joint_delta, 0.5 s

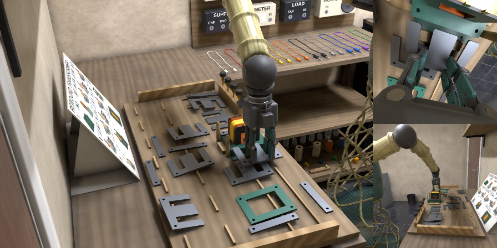R joints 112 23 54 102 107 55 172, 726 7 73, 2 10 -99, -97 24 0, 39. Torso joints 621. Camera 1353 738 728, -41 -76 -51, -86 50 -5

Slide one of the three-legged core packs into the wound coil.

R508520488519491498498490
